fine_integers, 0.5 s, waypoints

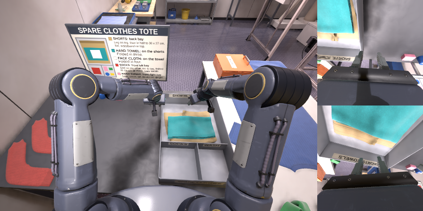R 616 -203 171, 43 18 -88, -42 91 -2, 41. L 597 20 170, 42 -2 -91, 5 100 0, 42. Base. Head 0 49. Camera 52 -1 784, 66 0 -75, 0 -100 0
61588,-20314,17086,-5789,25965,1134,4120,59663,1971,17038,694,27024,-97,4194,0,0,0,6,8502

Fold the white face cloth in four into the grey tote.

61590,-20305,17088,-5790,25967,1129,4120,59664,1978,17038,693,27024,-101,4194,501,1969,155,17,8483
